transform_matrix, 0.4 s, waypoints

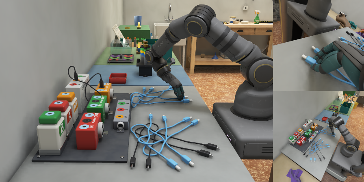R 291 -205 15, -33 -14 -93, -39 92 0, 9, tips 13 27 104, 18 49 105, 3 46 104. Base. Camera 476 863 415, 0 -94 -33, -100 0 0
matrix: -0.860 -0.390 -0.330 0.291 -0.363 0.921 -0.141 -0.205 0.359 -0.001 -0.933 0.015; gripper: 0.009; thumb: 0.013 0.027 0.104; index: 0.018 0.049 0.105; middle: 0.003 0.046 0.104
base: 0.000 0.000 0.000

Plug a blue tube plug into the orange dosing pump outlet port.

matrix: -0.860 -0.390 -0.330 0.298 -0.363 0.921 -0.141 -0.203 0.359 -0.001 -0.933 0.027; gripper: 0.000; thumb: 0.014 0.037 0.101; index: 0.017 0.042 0.103; middle: 0.003 0.045 0.103
